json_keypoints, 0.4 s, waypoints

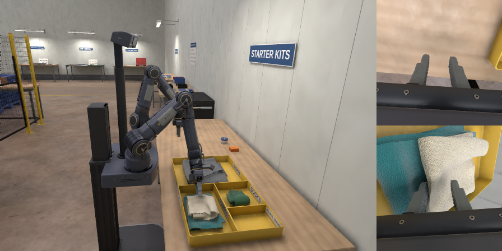R 376 -353 884, 0 -71 -71, -1 -71 71, 37. L 343 289 992, 0 0 -100, 1 -100 0, 32. Base. Camera 134 -1375 1594, 16 94 -30, 99 -16 2
{"right": {"points": [376.4, -267.8, 968.9, 376.3, -332.7, 864.0, 375.9, -373.1, 904.6]}, "left": {"points": [342.7, 288.6, 1112.1, 342.9, 262.6, 992.1, 342.4, 314.8, 992.1]}, "base": [0.0, 0.0, 0.000]}

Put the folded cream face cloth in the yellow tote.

{"right": {"points": [376.8, -263.7, 971.4, 376.2, -327.2, 864.6, 376.0, -372.2, 910.9]}, "left": {"points": [342.9, 287.9, 1112.1, 342.8, 262.4, 992.0, 342.6, 314.6, 992.3]}, "base": [0.0, -0.3, 0.000]}
